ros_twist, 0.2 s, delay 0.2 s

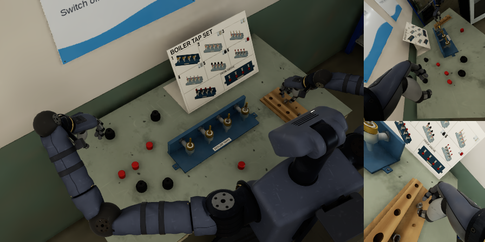R 505 -363 841, 0 0 -100, 94 33 0, 13, tips 15 27 125, 16 67 126, 6 44 74, -10 40 66, -21 39 60. L 480 481 1093, 1 0 -100, -44 90 0, 35, tips 15 -22 124, 24 -72 125, 6 -72 126, -10 -40 66, -21 -39 59. Base. Camera -253 512 2139, 53 -25 -81, -43 -90 0

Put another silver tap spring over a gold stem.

right_twist: {linear: {x: -0.001, y: -0.004, z: -0.006}, angular: {x: 0.00, y: 0.00, z: 0.00}}
right_gripper: {position: 0.013}
right_thumb: {thumb_x: 0.000, thumb_y: 0.000, thumb_z: 0.000}
right_index: {index_x: 0.000, index_y: 0.000, index_z: 0.000}
right_middle: {middle_x: 0.000, middle_y: 0.000, middle_z: 0.000}
right_ring: {ring_x: 0.000, ring_y: 0.000, ring_z: 0.000}
right_little: {little_x: 0.000, little_y: 0.000, little_z: 0.000}
left_twist: {linear: {x: 0.000, y: 0.000, z: 0.000}, angular: {x: 0.00, y: 0.00, z: 0.00}}
left_gripper: {position: 0.035}
left_thumb: {thumb_x: 0.000, thumb_y: 0.000, thumb_z: 0.000}
left_index: {index_x: 0.000, index_y: 0.000, index_z: 0.000}
left_middle: {middle_x: 0.000, middle_y: 0.000, middle_z: 0.000}
left_ring: {ring_x: 0.000, ring_y: 0.000, ring_z: 0.000}
left_little: {little_x: 0.000, little_y: 0.000, little_z: 0.000}
cmd_vel: {linear: {x: 0.000, y: 0.000}, angular: {z: 0.00}}
